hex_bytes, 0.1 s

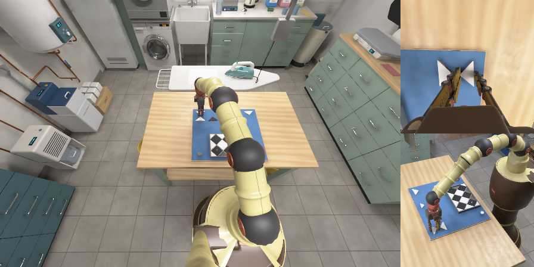R 5 891 739, 0 100 0, -7 0 100, 35. Base. Camera 1808, 0 86 51, 100 0 0

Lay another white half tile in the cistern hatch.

8008047F4800800800C72800800800
